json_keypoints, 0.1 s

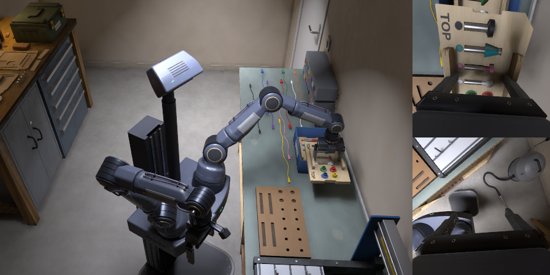R 312 -317 358, 0 0 -100, 0 -100 0, 110. L 501 507 159, 3 4 -100, 89 45 4, 105. Base. Camera 686 -892 1426, -39 64 -66, 85 52 0
{"right": {"points": [312.7, -317.2, 477.8, 312.4, -252.2, 357.8, 312.4, -382.2, 357.8]}, "left": {"points": [497.7, 502.2, 278.8, 556.6, 535.1, 161.6, 445.0, 479.1, 156.4]}, "base": [0.0, 0.0, 0.000]}

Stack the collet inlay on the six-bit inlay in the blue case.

{"right": {"points": [312.2, -317.3, 477.8, 312.1, -252.2, 357.8, 312.1, -382.2, 357.7]}, "left": {"points": [478.5, 533.5, 281.1, 538.9, 568.5, 164.2, 424.4, 510.6, 158.4]}}
